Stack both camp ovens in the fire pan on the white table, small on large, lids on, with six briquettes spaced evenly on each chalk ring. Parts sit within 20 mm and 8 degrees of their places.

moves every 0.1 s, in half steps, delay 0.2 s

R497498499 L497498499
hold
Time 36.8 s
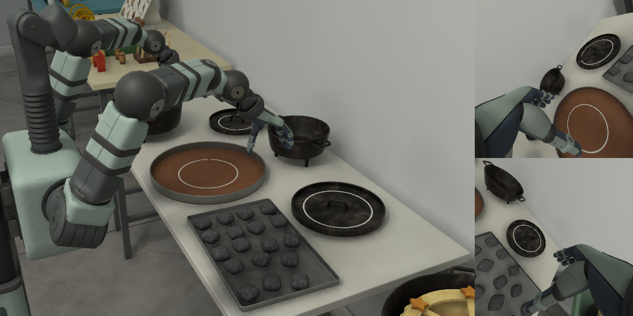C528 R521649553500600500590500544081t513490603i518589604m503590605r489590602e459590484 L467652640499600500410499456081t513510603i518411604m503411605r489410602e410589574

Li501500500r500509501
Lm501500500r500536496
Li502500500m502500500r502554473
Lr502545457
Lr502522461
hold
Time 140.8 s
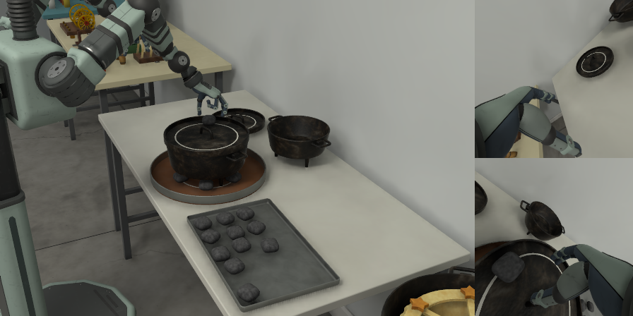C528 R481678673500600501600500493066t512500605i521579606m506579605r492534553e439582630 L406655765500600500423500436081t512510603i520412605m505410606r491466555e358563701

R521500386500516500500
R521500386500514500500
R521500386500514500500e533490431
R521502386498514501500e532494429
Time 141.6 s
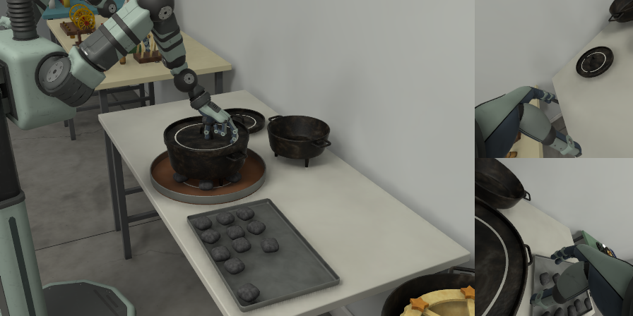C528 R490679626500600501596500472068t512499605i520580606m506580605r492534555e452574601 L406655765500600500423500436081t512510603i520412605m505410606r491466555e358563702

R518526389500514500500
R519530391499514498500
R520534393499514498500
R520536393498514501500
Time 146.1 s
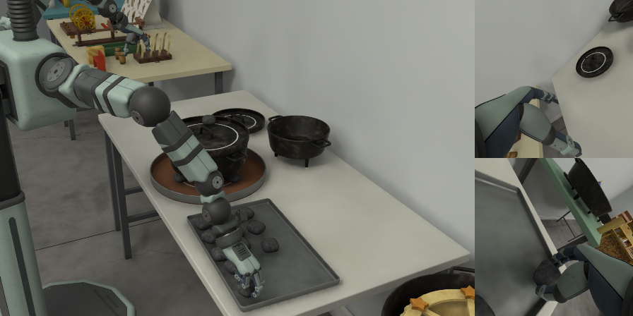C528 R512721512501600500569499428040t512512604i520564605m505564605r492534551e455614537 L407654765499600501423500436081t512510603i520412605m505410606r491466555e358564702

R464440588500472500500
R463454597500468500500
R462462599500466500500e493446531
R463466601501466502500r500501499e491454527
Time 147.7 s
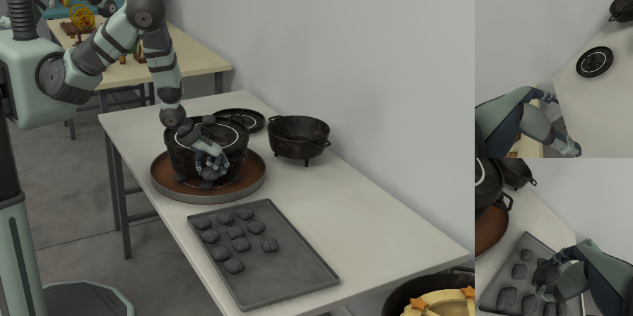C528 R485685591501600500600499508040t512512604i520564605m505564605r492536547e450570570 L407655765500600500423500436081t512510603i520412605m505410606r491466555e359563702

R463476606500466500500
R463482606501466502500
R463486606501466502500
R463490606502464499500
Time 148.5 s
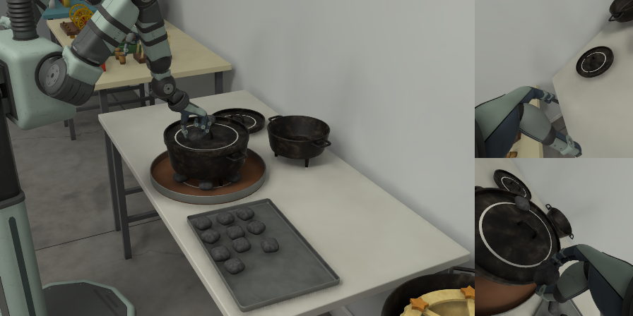C528 R470677636501600500583499555040t512512604i520564605m505564605r492536547e443563598 L406655765500600500423500436081t512510603i520412605m505410606r491466555e359563702

R463500606503464501500
R464508603501466502500
R465520596500468500500
R471536578502474499500
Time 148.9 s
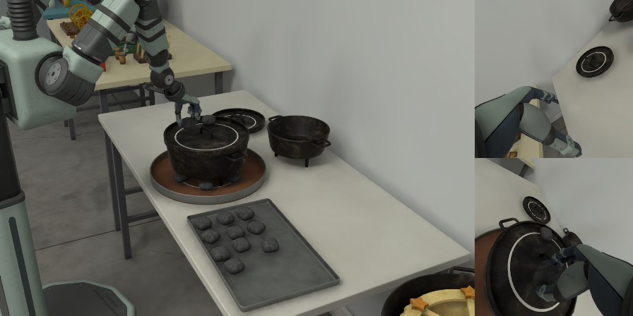C528 R462677659500600500567500574040t512512604i520564605m505564605r492536547e440566610 L406655766500600500423500436081t512510603i520412605m505410606r491466555e359563702

R477548556502480499500
R487548531500488500500
R494538513
R498522501t500521496m501489497
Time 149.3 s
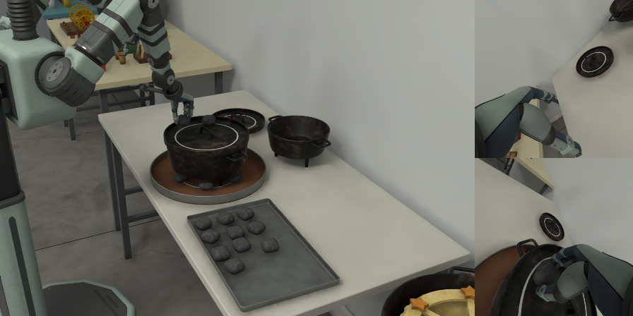C528 R456685676500600500551500586040t512512604i520564605m505564605r492536547e440574622 L406655766500600500423500436081t512510603i520412605m505410606r491466555e359563702

R500508496502500499500
hold
R500502496
hold
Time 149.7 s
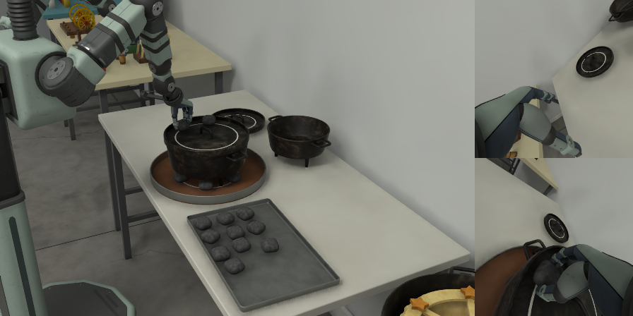C528 R455690678500600500550499587040t512512604i520564605m506564605r492536547e442578625 L406655765500600500423500436081t512510603i520412605m505410606r491466555e358563702

hold
R500500496t501512498i500495499m499494498
Rt500502500i500499500m500499500
Rt500499500i500501500m500501500
hold
Rt500499500i500501500m500501500
R500494496i500501500m500501500
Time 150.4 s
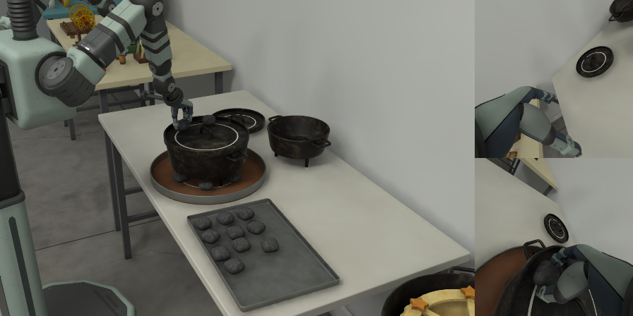C528 R455690678500600500549499587043t511510604i520565605m506566605r492536547e442578625 L406655766500600500423500436081t512510603i520412605m505410606r491466555e359563702

R503470490500502500500t500496500i500504500m500504500
R511446478502504499500t501494500i500508500m500508500r500499503e497462460
R526440453502510499500t501491500i500511500m500511500r500499504e504456440
R542450427500516500500t501492500i500510500m499510500r500499504
R552470410500518500500r500499505
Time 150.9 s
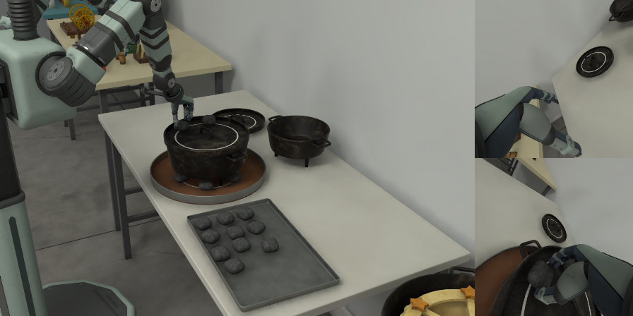C528 R456684676501600501551499586050t511507604i520569605m506569605r492536548e441574621 L406655766500600500423500436081t512510603i520412605m505410606r491466555e358563702

R556488404500520500500
R558498403500520500500r500499504
R558502403500520500500
R556502404500520500500
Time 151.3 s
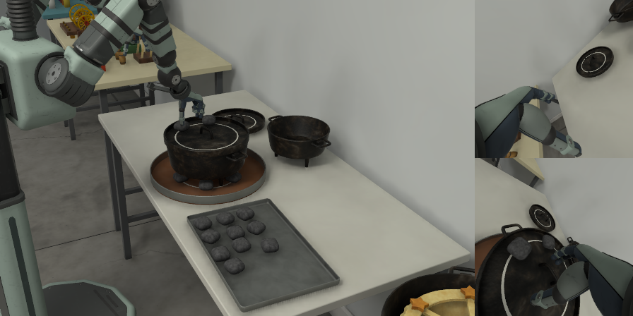C528 R466677659501600501561499579067t512499604i520579605m505579605r492534553e444568606 L406654765500600500423500436081t512510603i520412605m505410606r491466555e358563702

R556500402500522500500
R554500403500522500500
R554502405500520500500
R556508404498520501500
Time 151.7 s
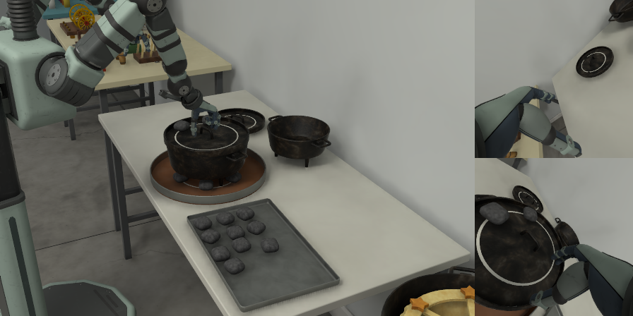C528 R479678639501600501572499569068t512499604i520579605m505579605r492534556e449568590 L406655765500600500423500436081t512510603i520412605m505410606r491466555e358563702

R556514404498520501500
R555524407499520498500
R552534410499520498500
R550542411500520500500
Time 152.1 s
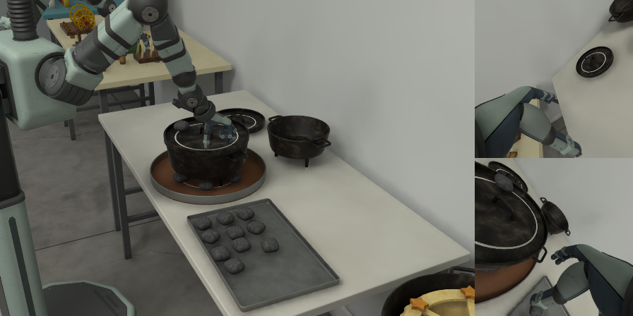C528 R491680619500600501582499558068t512499604i520579605m505579605r492534556e451570576 L406655765500600500423500436081t512510603i520412605m505410606r491466555e358563702

R549548413500518500500e525548455
R548552416500518500500e526554457
R548554416499518498500
R546552417499518498500
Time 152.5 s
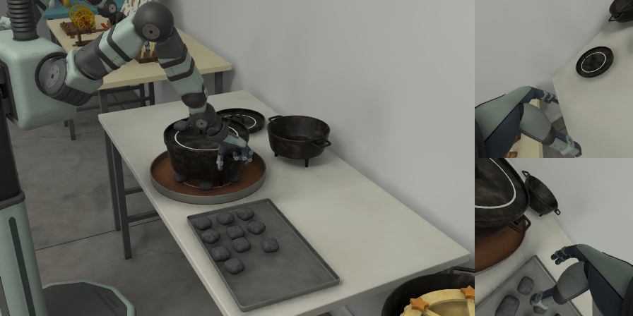C528 R502688600501600501589499546068t512499604i520579605m505579605r492534556e456578565 L406655765500600500423500436081t512510603i520412605m505410606r491466555e358563702

R546552417500518500500
R547552419500518500500
R547552419499518498500
R547550419499518498500
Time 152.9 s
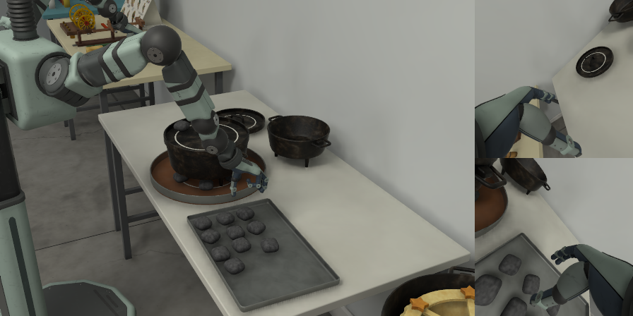C528 R513700583500600501594499534068t512499604i520579605m505579605r492534556e460590558 L407655765500600500423500436081t512510603i520412605m505410606r491466555e359563702

R544548422500516500500
R536540434500514500500
R527530450499512498500
R515514473
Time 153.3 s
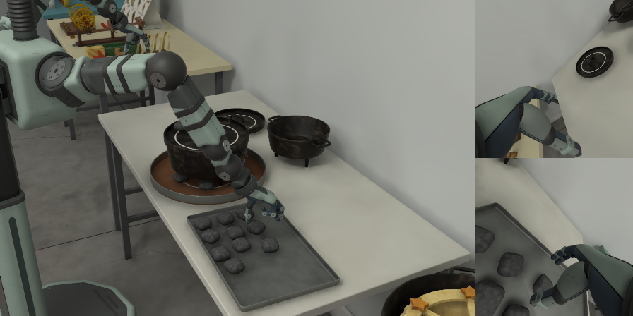C528 R523711565500600500598500521068t512499604i520579605m505579605r492534556e462603553 L407654765500600500423500436081t512510603i520412605m505410606r491466555e359563702

hold
hold
hold
R498498501
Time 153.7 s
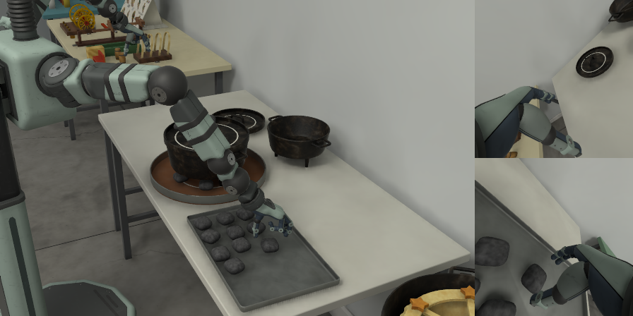C528 R527716558501600500599499516068t512499604i520579605m505579605r492534556e463609551 L407654765500600500423500436081t512510603i520412605m505410606r491466555e358563702

hold
hold
R496510501t500504500i500496500m500497500
R496524501500498500500t500507500i500493500m500493500
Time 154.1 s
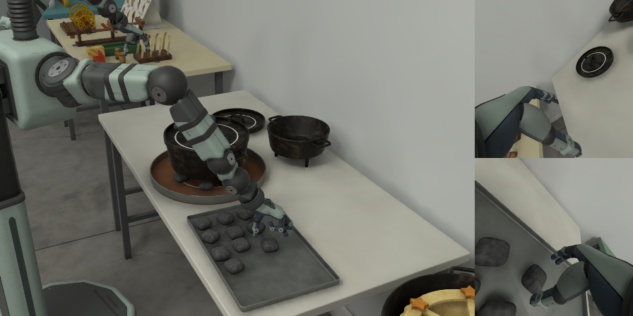C528 R527716559501600500599499516068t512499604i520579605m505579605r492534556e463610551 L407655765500600500423500436081t512510603i520412605m505410606r491466555e358563702

R496534501t500510500i500490500m500490500
R498536501t500511500i500489500m500489500
R497530499t500511500i500495500m500490500
R498520501t500504500i500495500m500495500
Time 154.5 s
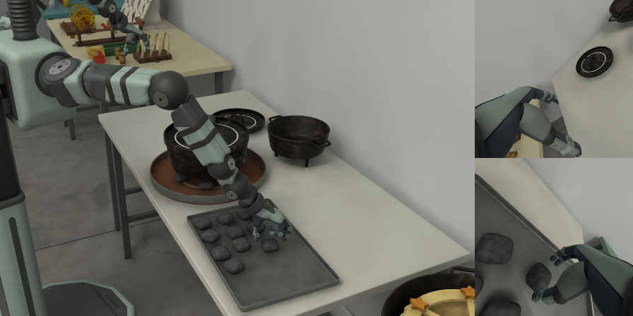C528 R527720559501600500599499517056t512505604i520573605m505573605r492534556e464614552 L407654765500600500423500436081t512510603i520412605m505410606r491466555e358563702

Rt500503500i500496500m500496500
R496502500t501506500r500500499
Rt502514498i499494499m500494498r500500497
Rt502521496i499491499m500491498
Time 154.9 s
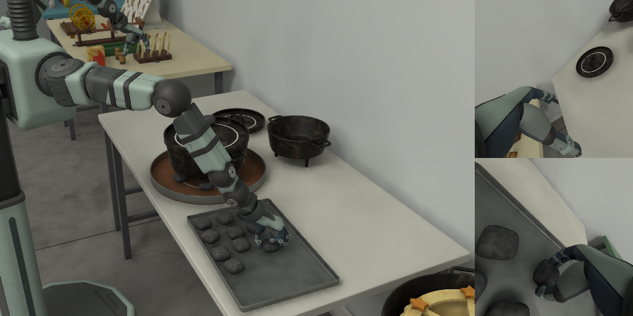C528 R527725559501600500599499517042t512511604i520566605m505566605r492534556e465618553 L406654765500600500423500436081t512510603i520412605m505410606r491466555e359563702

hold
Rt502521496i499490499m500490498r500500498
Ri499489498r500500498
R496498501r500500498
R495476504500498500500
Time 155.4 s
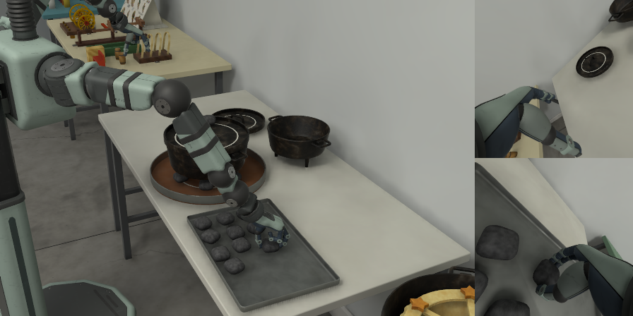C528 R527725559501600500599499517040t512513604i520565605m505565605r492534552e465618553 L406654765500600500423500436081t512510603i520412605m505410606r491466555e359563702

R496450510500494500500r500500498
R490426530500486500500e488438486
R483414550500476500500e488428496
R480418568500468500500t502520496i499491498r500501498
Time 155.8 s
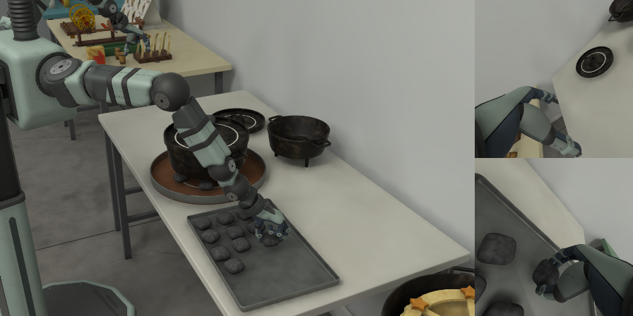C528 R527719560501600500598499520039t512513604i520564605m505565605r492534550e464614552 L407655765499600501423500436081t512510603i520412605m505410606r491466555e359563702

R480430579500464500500
R479446582500462500500
R478454584500460500500
R478456584500460500500r499501499
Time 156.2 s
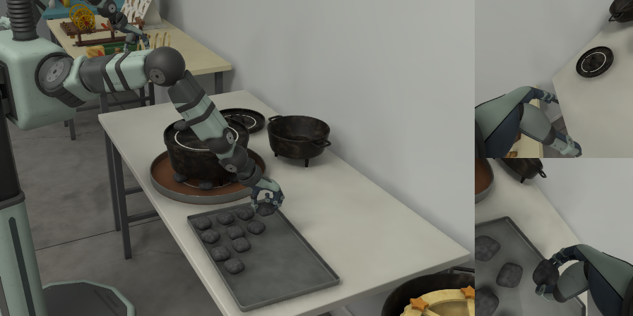C528 R523703575501600500591499542039t513513604i520564605m505565605r492535548e462599554 L406654765500600500423500436081t512510603i520412605m505410606r491466555e358563702

R477454582501462502500
R478454584501462502500
R478454584500460500500
R478454584500460500500
